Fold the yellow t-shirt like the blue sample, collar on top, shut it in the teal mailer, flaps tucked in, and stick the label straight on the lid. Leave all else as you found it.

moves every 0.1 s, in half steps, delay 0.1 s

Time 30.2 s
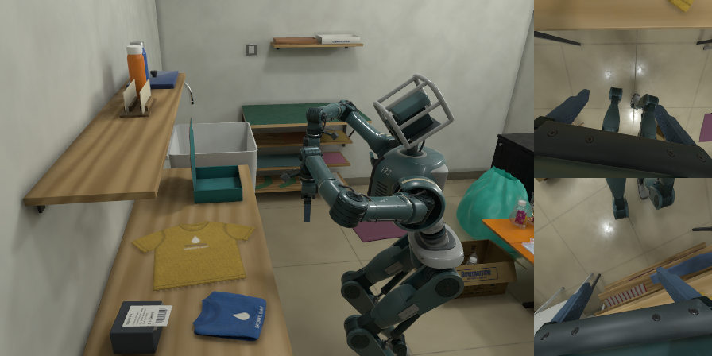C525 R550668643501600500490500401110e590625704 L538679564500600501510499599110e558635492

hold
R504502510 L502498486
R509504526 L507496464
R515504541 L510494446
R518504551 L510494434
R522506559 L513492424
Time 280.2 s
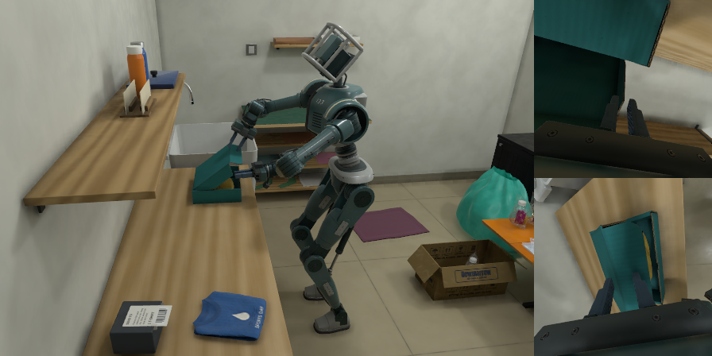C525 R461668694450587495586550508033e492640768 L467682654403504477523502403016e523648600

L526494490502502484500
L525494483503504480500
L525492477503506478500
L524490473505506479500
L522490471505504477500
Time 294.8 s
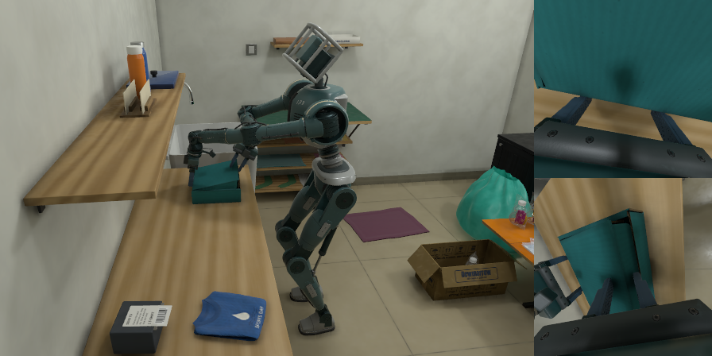C525 R463694694451587495586550509035e475649770 L412704685482598498511500401100e485635649

R496510501
hold
R496504501
hold
hold
R498504502500500500507
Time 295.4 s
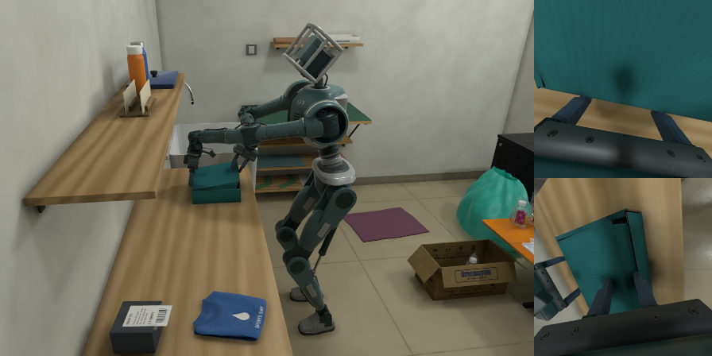C525 R463695694451587495586550509036e475650770 L412704685482598498511500401100e485635649

R500504502500500500513
R504506503
R508506501500500502509
R508504499
R508504499500500500506
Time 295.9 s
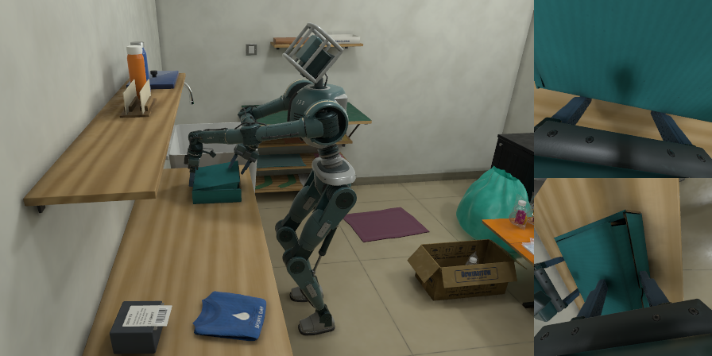C525 R464696695450586495586550509056e475651770 L412705685483598498510500401100e485635649

R508506501
R508506501
R504506501
R504510501
R502514500
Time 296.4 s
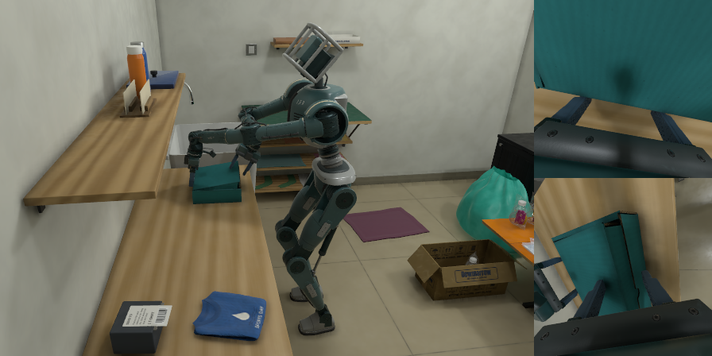C525 R466697695450586495586551509062e476652770 L412705685483598498510500401100e485635649

R500514500
R500514500
R500514500
R500512500
R500510500
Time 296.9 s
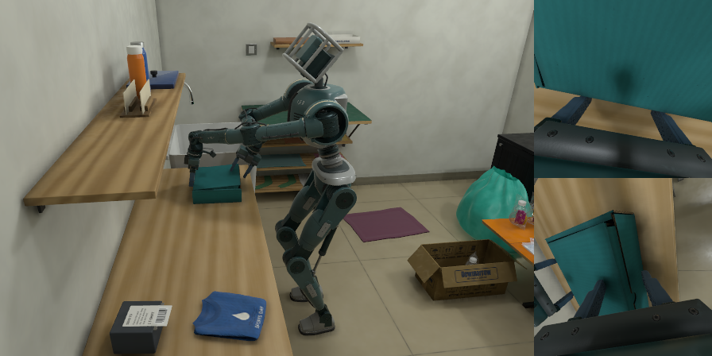C525 R466701695450586495586550509062e477653770 L412705685483598498510500401100e485635649

R500510500
R500510500
R500510500
R500508500
R500508500
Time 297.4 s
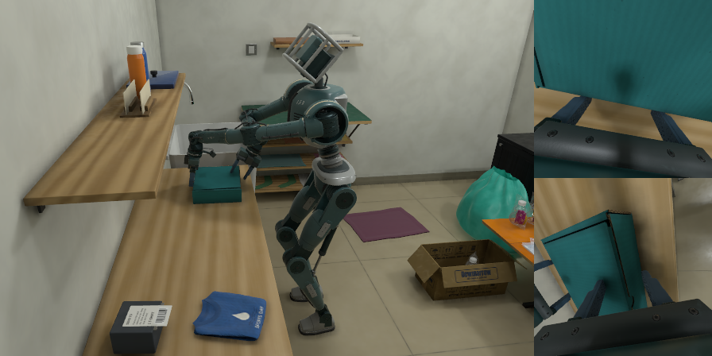C525 R466703695450586495586551509062e477654770 L412705685483598498510500401100e485635649

hold
R500504500
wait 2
R500504500
hold
R500506500
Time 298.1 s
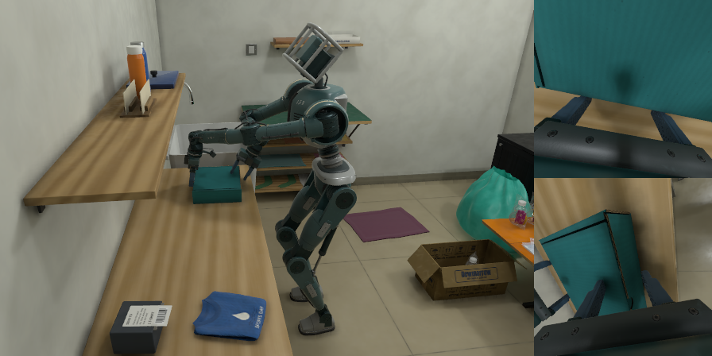C525 R466703695450586495586551509062e477655770 L412704685483598498510500401100e485635649

hold
R500506500
hold
hold
hold
R500498500 L496494499
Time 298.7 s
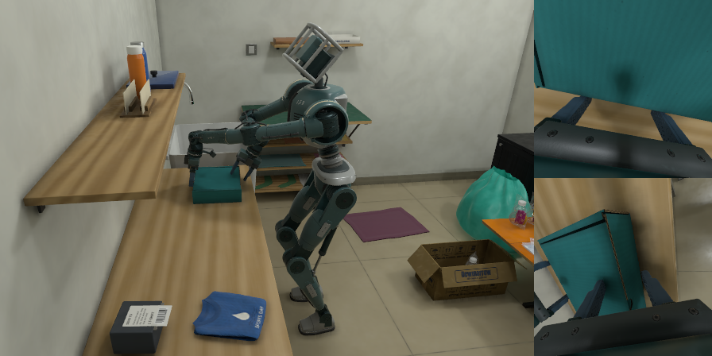C525 R466704695450586495586551509062e478655770 L412705685483598498510500401100e485635649

R500494502 L494488499
R500488502 L492484499
R500484500 L492482499
R500482500 L494476497
R502480502 L495470495
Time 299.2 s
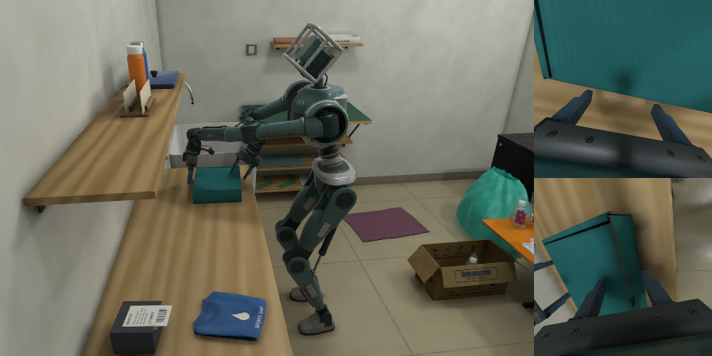C525 R466702695450587495586550509062e477654770 L411701685483598498510500401100e485634651

R502482502 L495466495
R502484502 L495464495e497474492
R500486502 L497466495
R500488502 L497472495
R500494500 L498484498
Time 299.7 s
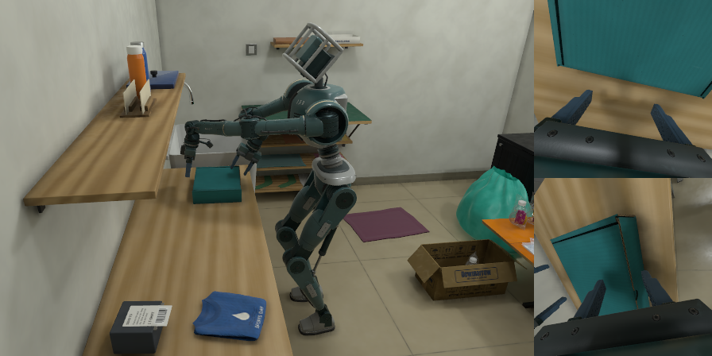C525 R467697696450586495586550509062e476652771 L409691684483598498510500401100e484628649

hold
hold
hold
R500492502500500498473 L501498490504494503460
R499482504 L503492478509488507460
R497476504501500496500e493480503 L504486470513484510460
